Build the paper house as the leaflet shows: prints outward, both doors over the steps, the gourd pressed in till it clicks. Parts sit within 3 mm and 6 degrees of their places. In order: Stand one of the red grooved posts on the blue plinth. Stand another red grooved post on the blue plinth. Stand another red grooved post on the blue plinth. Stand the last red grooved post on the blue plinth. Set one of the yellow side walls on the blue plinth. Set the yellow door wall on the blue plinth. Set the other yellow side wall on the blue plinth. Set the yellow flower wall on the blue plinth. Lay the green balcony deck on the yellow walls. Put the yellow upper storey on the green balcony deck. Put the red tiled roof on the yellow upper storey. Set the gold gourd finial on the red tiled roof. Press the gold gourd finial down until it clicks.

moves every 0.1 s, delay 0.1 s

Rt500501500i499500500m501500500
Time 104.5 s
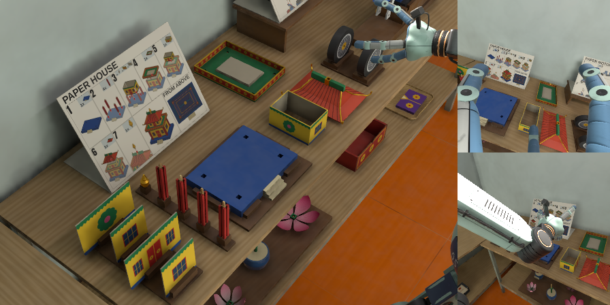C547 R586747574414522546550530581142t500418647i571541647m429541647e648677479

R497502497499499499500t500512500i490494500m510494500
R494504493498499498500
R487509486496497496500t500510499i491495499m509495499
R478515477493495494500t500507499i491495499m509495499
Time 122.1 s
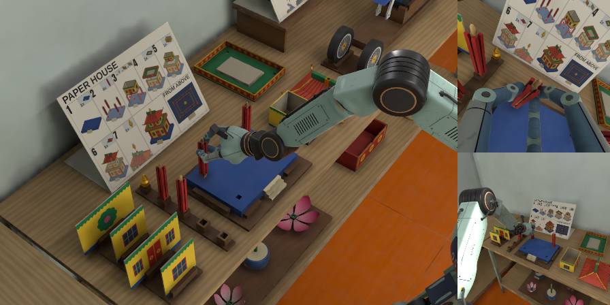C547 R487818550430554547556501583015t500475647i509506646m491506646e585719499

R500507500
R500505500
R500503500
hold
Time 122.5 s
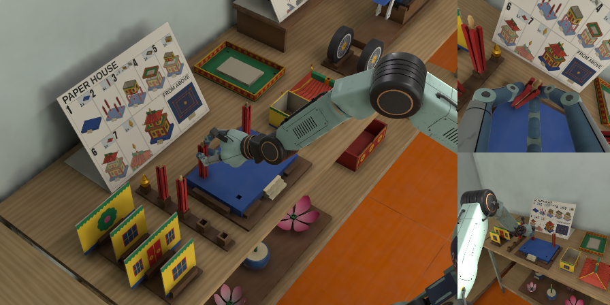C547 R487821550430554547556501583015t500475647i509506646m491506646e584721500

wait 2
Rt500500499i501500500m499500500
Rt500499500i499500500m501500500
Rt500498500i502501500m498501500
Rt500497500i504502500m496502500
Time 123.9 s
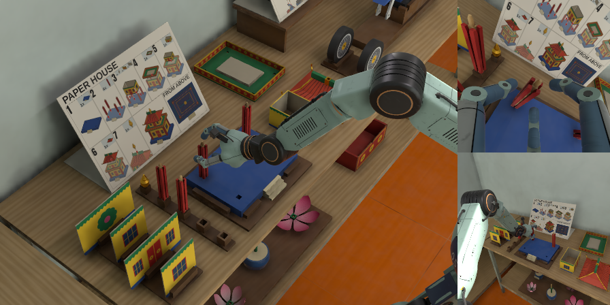C547 R487820550430554547556501583055t500464647i530518647m469518647e585720499

R512491492
R515489490500500499500
R516488490
R514488488
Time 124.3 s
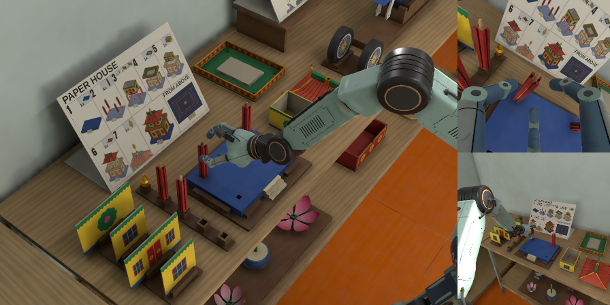C547 R493816546430555546556501583056t500464647i531518647m469518647e589714497

R509488482499501499500
R502488475
R492489467500502498500
R485491463500503498500
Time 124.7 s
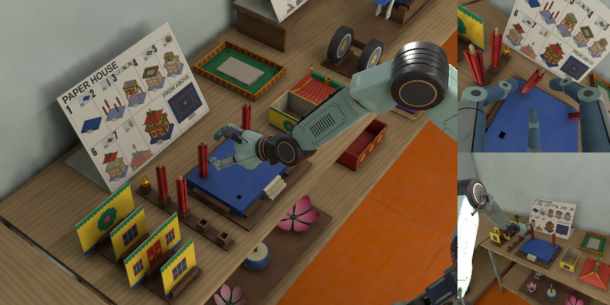C547 R495811537431556547557501582056t500464647i531518647m469518647e591709490

R479495461499503497500
R476499464499503497500
R475504471500503498500
R477508480500502499500
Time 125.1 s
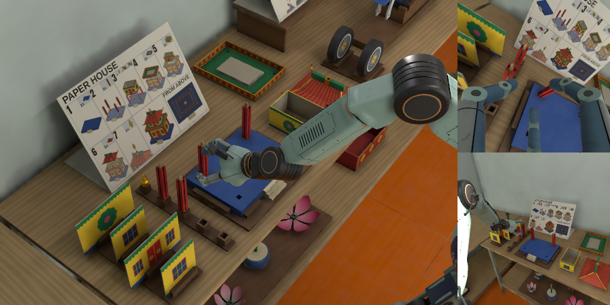C547 R486809521436559550561499579056t500464647i531518647m469518647e587713482

R482511491
R487514500
R489516506
R490517508
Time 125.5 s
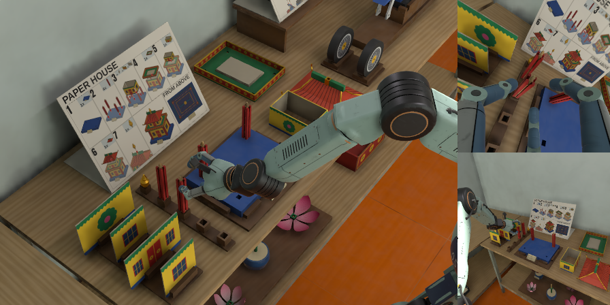C547 R479815518437559551562498578056t500464647i531518647m469518647e582720482

R491516507
R492513506
R495509505
R497504503
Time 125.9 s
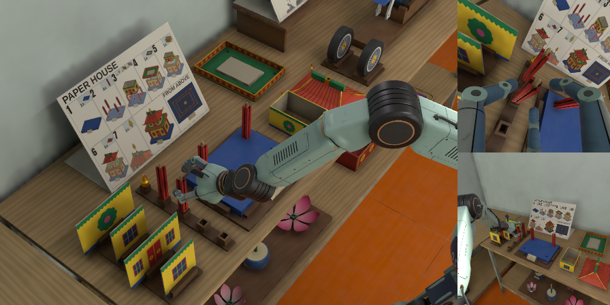C547 R475821521437559551562499579056t500464647i531518647m469518647e579726483

R499502501
hold
hold
Rt500506500i495497500m505497500
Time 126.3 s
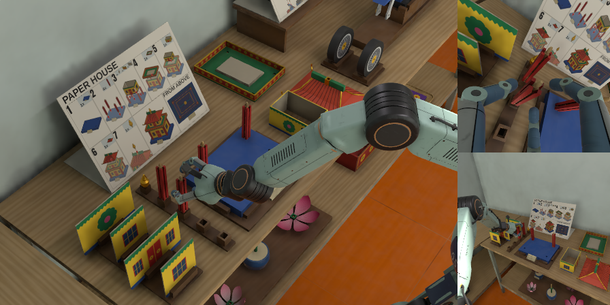C547 R475822522437559551562499579056t500464647i531518647m469518647e579727484

Rt500511500i493496502m507496502
Rt500510500i493496502m507496502
Ri493496502m507496502
Ri491495500m509494500
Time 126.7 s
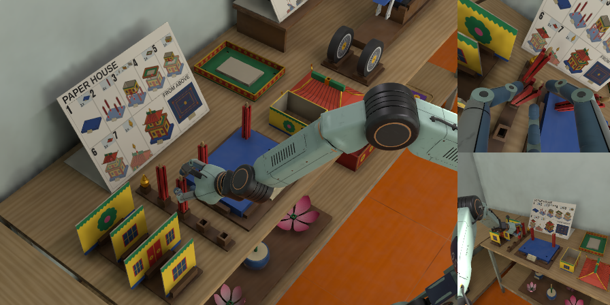C547 R475822522437559551562499579037t500475647i524514649m477514649e579727484

Ri490494498m511494498
Ri489494497m511494497
Rm507496498
hold
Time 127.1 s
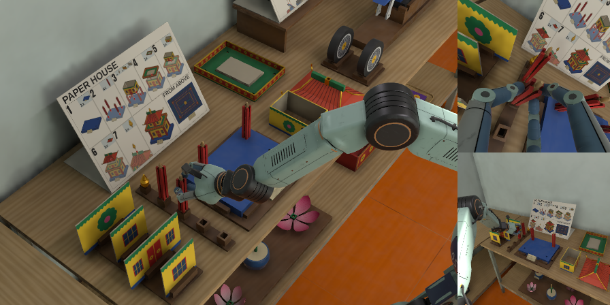C547 R475822522437559551562499579020t500475647i512508647m488507647e579727484

Ri497498499m503498499
Rt500501499i497497499m503497498
Rt500502499i496496500m504496499
Rt500503499i497496500m503496499
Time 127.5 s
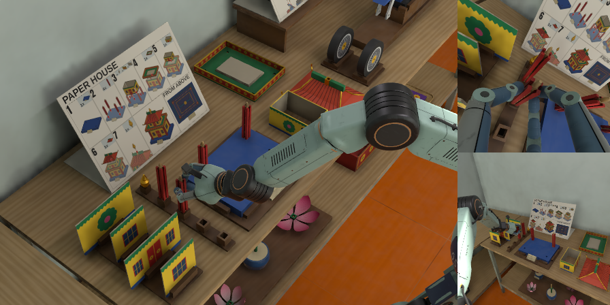C547 R475822522437559551562499579016t500474647i509506647m491506646e579727484

R500496500t500505498
R500491500t500506498i499497499m501497499
R500486500t500507498i501498498m499498499
R501482501t500508498i504500499m498499499
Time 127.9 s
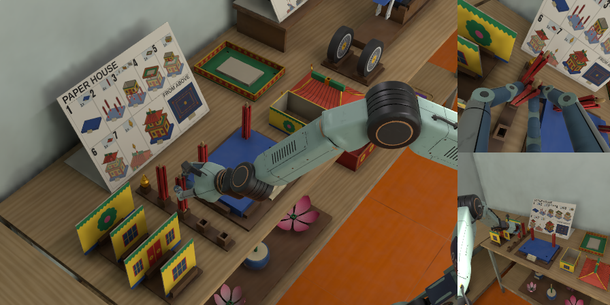C547 R475818522437559551562499579015t500475647i509505647m491505647e580725484

R505481504
R512482509
R524483517
R536485526
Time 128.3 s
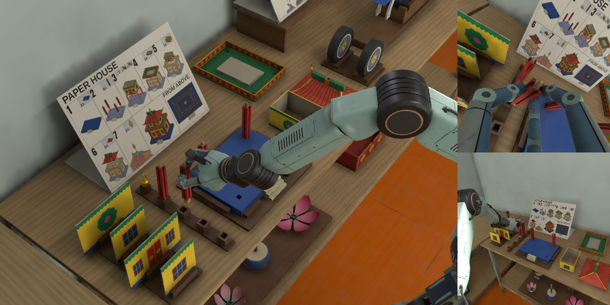C547 R480810526437559550562499579017t500477646i511507647m490507646e585716485

R545487533
R548490535
R550492536
R550494536
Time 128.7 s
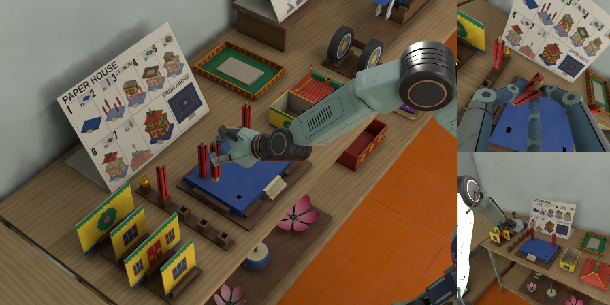C547 R501805541436559550561499579017t500477646i512507647m490507646e596704491

R550497537499500500500
R549499537
R549500536
R549502535
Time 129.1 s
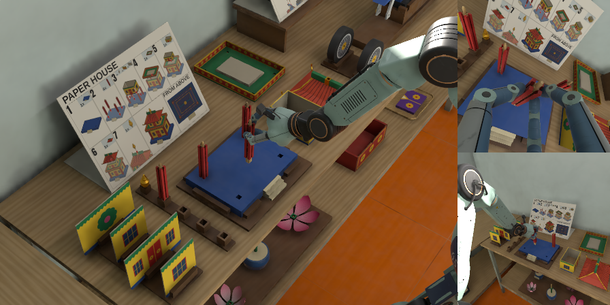C547 R522804556436559549561500579017t500477646i512507647m490507646e606697498

R544506532
R536509527
R525512518
R513513510
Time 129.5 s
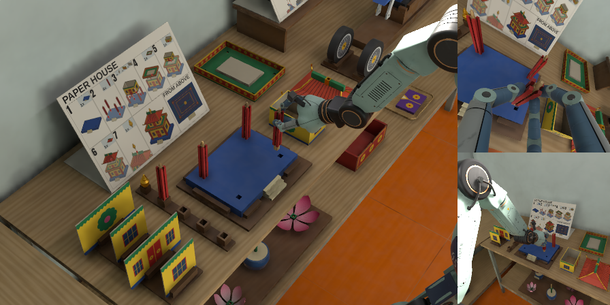C547 R538808568436559549561501579017t500477646i512507647m490507646e610696505

R505511504
R502509501
R500504500
hold
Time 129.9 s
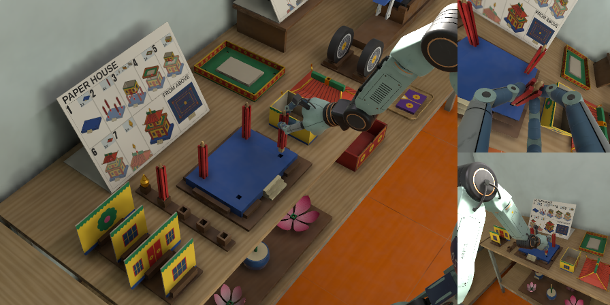C547 R540811569436559549561500579017t500477646i512507647m490507646e608698508

hold
R499504499501499500500
R499509498
R499510499
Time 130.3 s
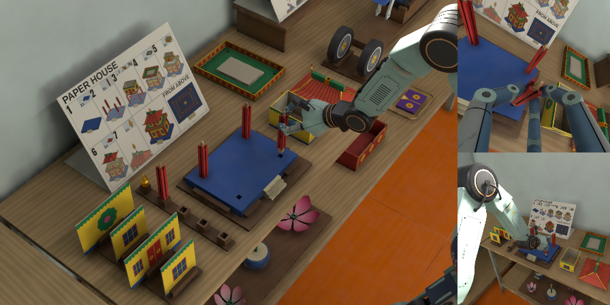C547 R540813568436559549561500580017t500477646i512507647m490507646e607699508

R499509500501500500500
R500509500
R500509500
R500508500
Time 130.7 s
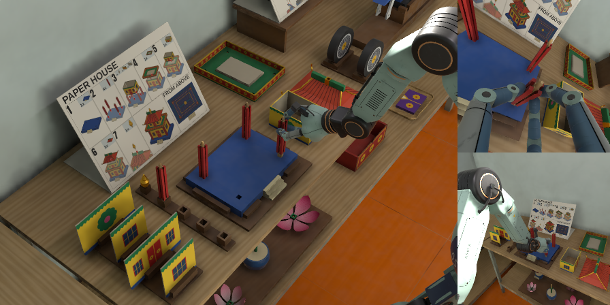C547 R539817568436558550561499580017t500477646i512507647m490507646e604702510

R501508500
R501507500
R500505500
hold
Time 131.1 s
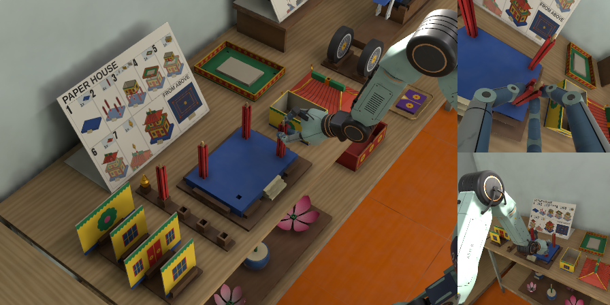C547 R540820568436558550561499580017t500477646i512507647m490507646e603704511

R500501500
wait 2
Rt500499500i499499500m500499500
hold
Ri501500500m499501500
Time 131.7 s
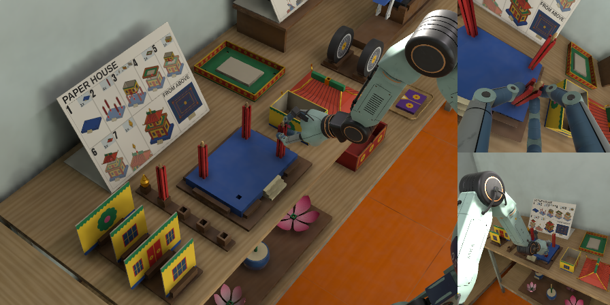C547 R540820568436558550561499580017t500475647i511507647m490507646e602704511

Rt500498500i504502500m497502500
Rt500496500i506503500m495503500
Rt500484500i519510500m481510501
Rt500488500m481509501
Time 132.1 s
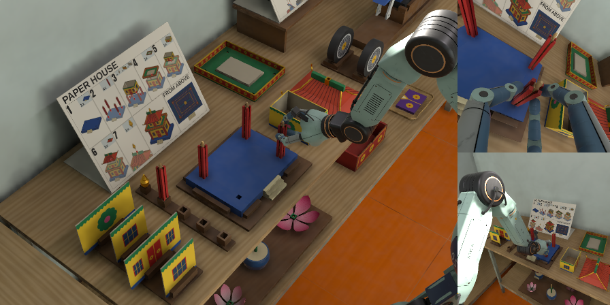C547 R540820568436558550561499580026t500472647i515510647m486510646e602704511

Rt500495500m486507500
hold
R501499499
R503497497
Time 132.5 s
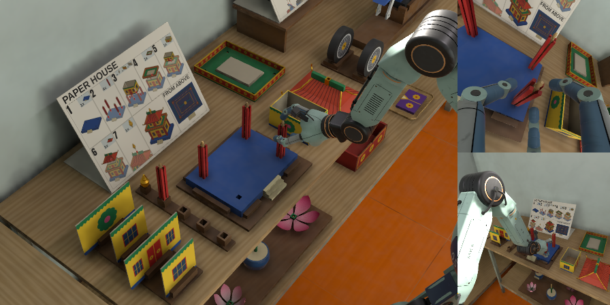C547 R540820568436558550561499580055t500463647i531518647m470518647e602704511

R507494495m499500500
R512490491
R514487489
R513486488
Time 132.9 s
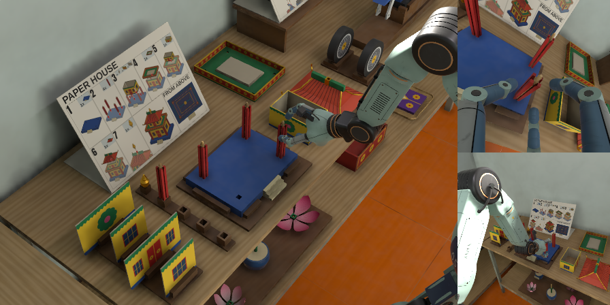C547 R544816565436558550561499580056t500463647i531518647m469518647e606699508

R508487488
R495490485
R480491480
R464492476
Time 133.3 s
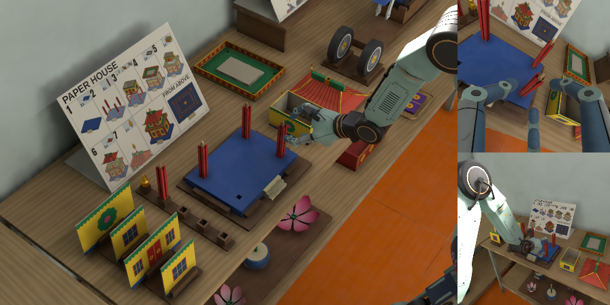C547 R544812559436558550561499580056t500464647i531518647m469518647e609696504

R452492473
R446494472500500501500
R444496473
R442497474
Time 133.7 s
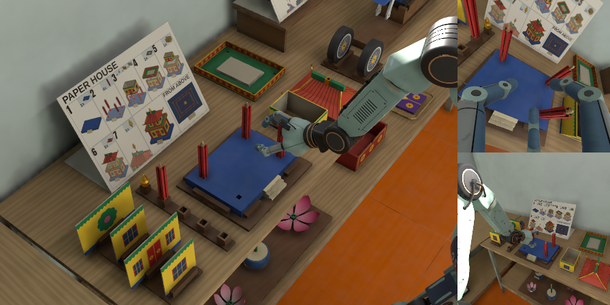C547 R520809546436558550561499579056t500464647i531518647m469518647e602699495

R441497475500500501500
R441499475
R442501477501500501500
R441502478
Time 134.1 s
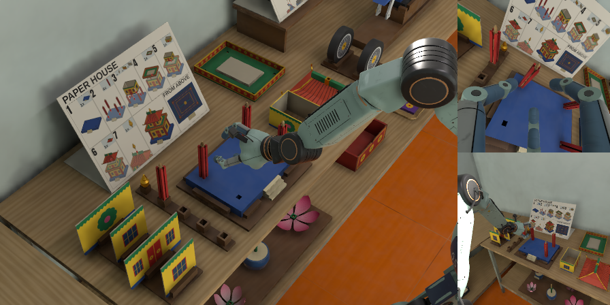C547 R497809537436557551561499579056t500464647i531518647m469518647e594705491

R444503481
R448505484500500501500
R456507489
R469509496
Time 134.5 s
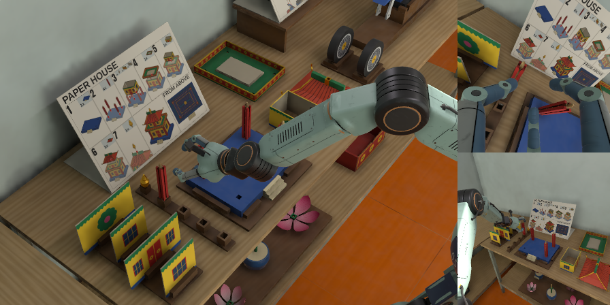C547 R474811529436557551562499579056t500464647i531518647m469518647e583719487

R479511501
R486514506
R489516509
R490517509
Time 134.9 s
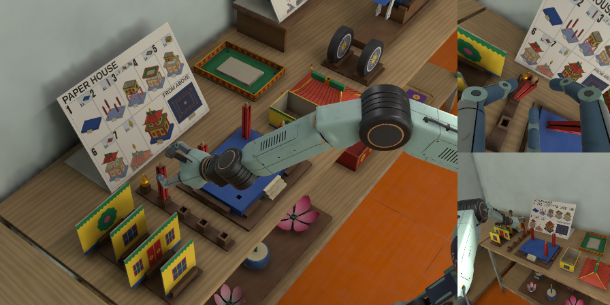C547 R464817530436557551562499579056t500464647i531518647m469518647e576733488

R491515508
R494511506
R496506503
R498502501
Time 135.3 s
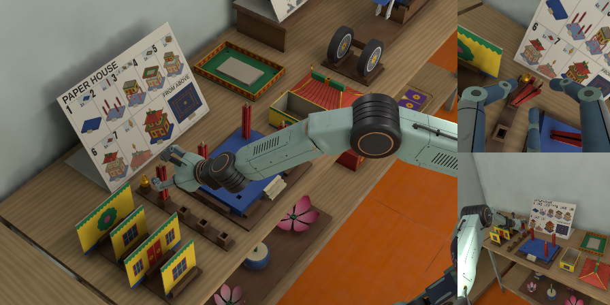C547 R461822532436557551562499579056t500464647i531518647m469518647e574739489

hold
hold
Rt500512500i491495501m509495501
Ri493496502m507496502
Ri493496502m507496502
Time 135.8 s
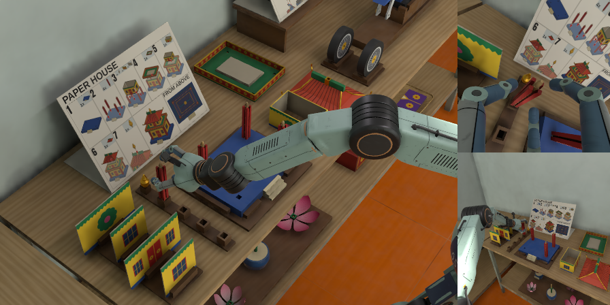C547 R461822532435557551562499579046t500470647i527516647m473516647e574739489

Ri492495501m508496501
Ri491495500m509495500
Ri489494498m510494498
Ri491495498m510494498
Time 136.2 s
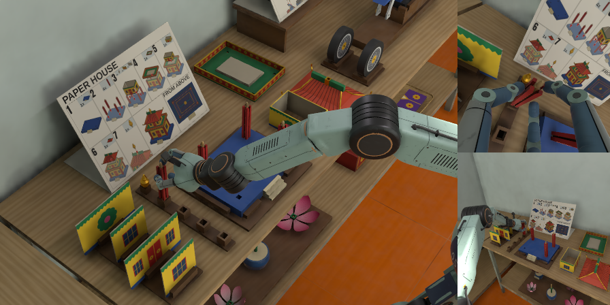C547 R461822532435557551562499579028t500475647i518510649m482511649e574739489

hold
hold
Rt500501499i497498499m504497498
Rt500501498i496497498m504497497
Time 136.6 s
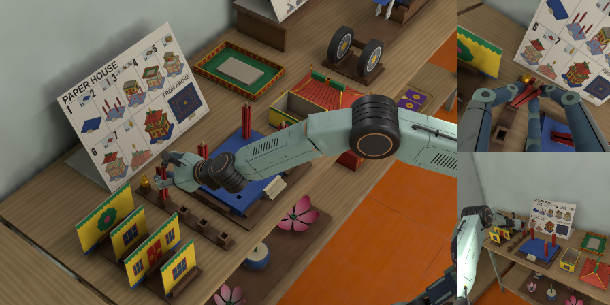C547 R461822532435557551562499579018t500474647i511507647m490506647e574739489

Rt500502498i496496498m504496497
Rt500504498i497496498
R500496500t500505498m500498499
R500491500t500507499i501498499m498499501
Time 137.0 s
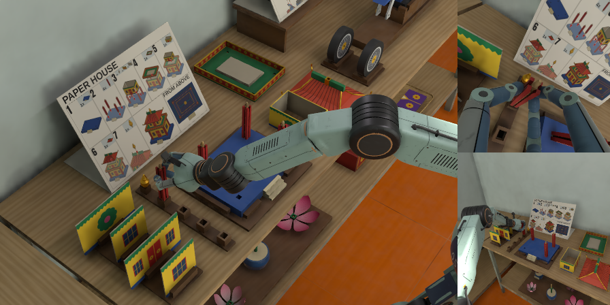C547 R461822532435557551562499579014t500474646i508505646m492505645e574739489

R500485500
R501481500
R506479500
R514480500
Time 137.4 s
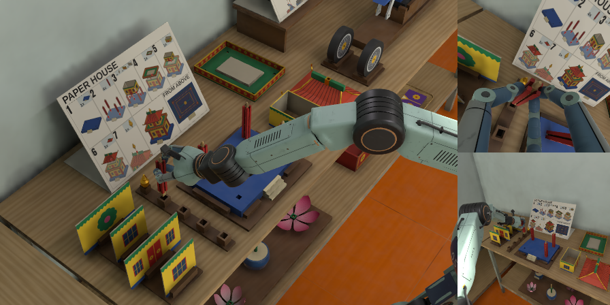C547 R462814532435557551562499579015t500476647i509506646m491506646e576733489

R526481500
R536483500
R545486500
R552490500
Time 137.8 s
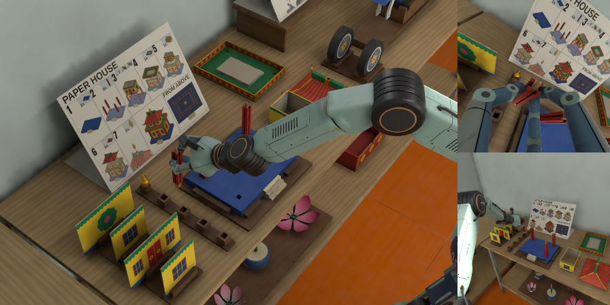C547 R477807532435556551561499579015t500476647i509506646m491506646e585717488

R557494500
R558498500499499500500
R554503500
R547508500
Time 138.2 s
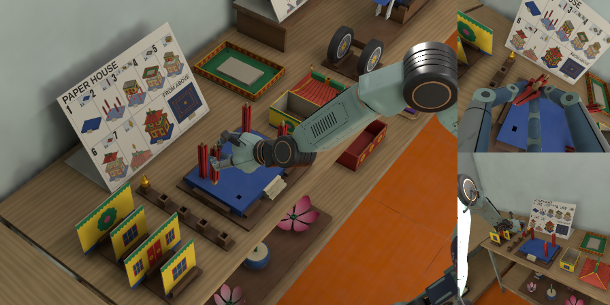C547 R501805532434556550560500580015t500476647i509506646m491506646e597703488

R532513500
R518516500
R507514500
R502509500
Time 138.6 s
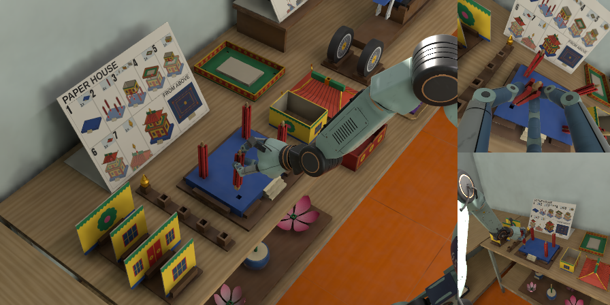C547 R511810532434556550560500580015t500476647i509506646m491506646e598701488

R501505500
hold
hold
hold
R499504501498500498500
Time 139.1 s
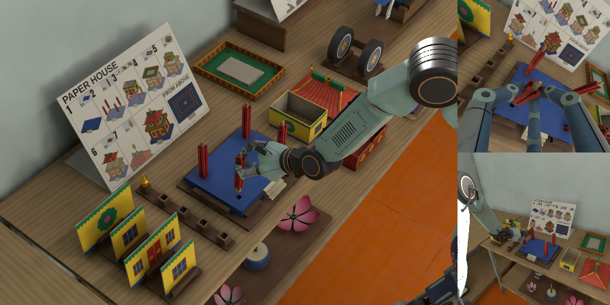C547 R511812532434556550560500580015t500476647i509506646m491506646e597703488

R498508501495499496500
R499509500
R500509500
R500510500
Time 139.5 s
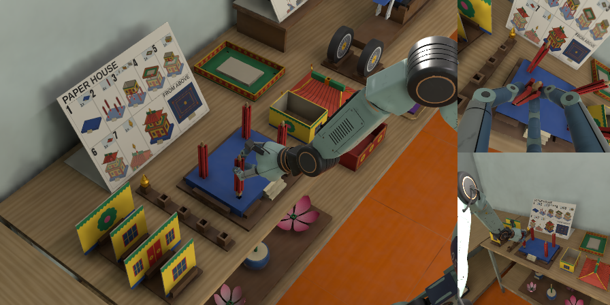C547 R510815532436561547560501580015t500476647i509506646m491506646e596703489

R499509500
R500508500
R500508500
R500507500
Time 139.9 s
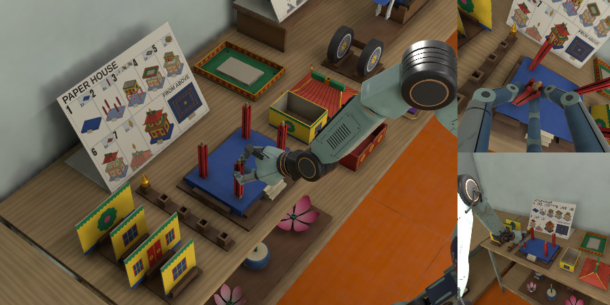C547 R510819532436561547560501580015t500476647i509506646m491506646e593706490

R500505500
R500503500
hold
hold
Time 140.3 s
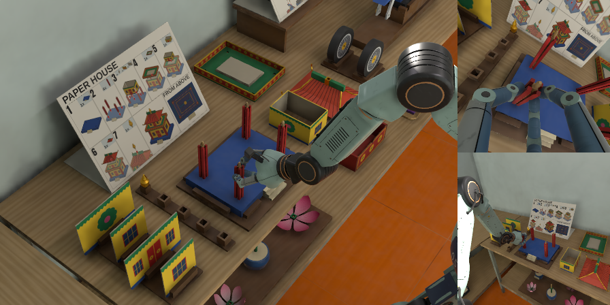C547 R510821532436561547560501580015t500476647i509506646m491506646e592707490

hold
Rt500499500i501500500m499500500
Rt500501500i500499500m501500500
Rt500498500i502501500m498501500
Rt500496500i504502500m496502500
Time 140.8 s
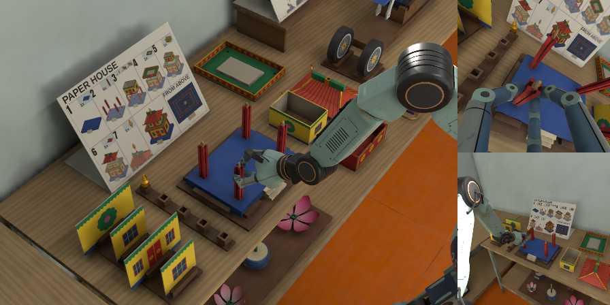C547 R510821532436561547560501580016t500475647i509506646m491507646e592707490

Rt500490499i515508500m484508500
Rt500485499i521511500m479511500
Rt500492500i517509501
Rt500499500
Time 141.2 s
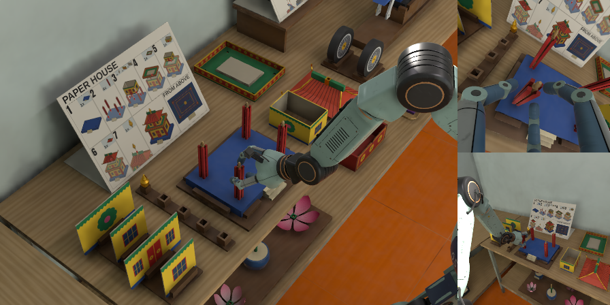C547 R510821532436561547560501580052t500461646i527516646m473516646e592707490

R501499499t500510500i498499500m502498500
R504497497t500504499i493496498m508495498
R507494495t500502500i498499500m501499500
R511489492t500505499i495497499m505497499
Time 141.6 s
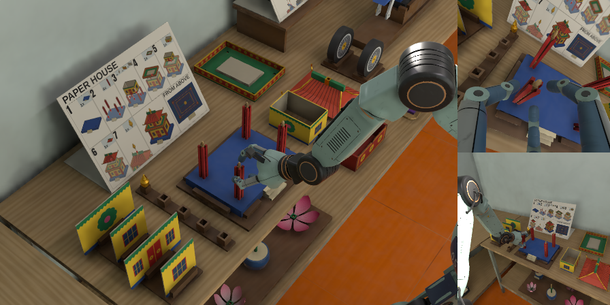C547 R512820531436561547560501580045t500467646i525515646m475514646e594706489

R514486490t500515496i485491494m515491494
R514486490t500501500i500500501m500500501
R510488488499498498500t500498502
R502489483499495496500
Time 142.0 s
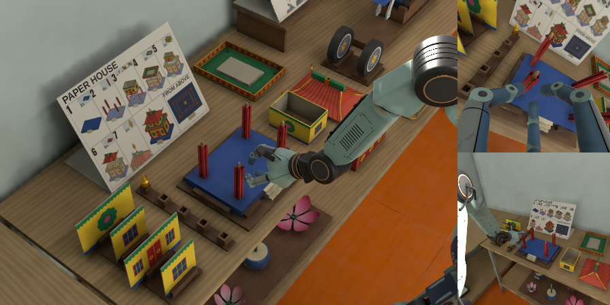C547 R518814526436562545559501581036t500472646i522513646m478513646e600700486

R492490476499490494500t500499501
R480490467497482490500
R472492463496477488500
R471493466496476488500
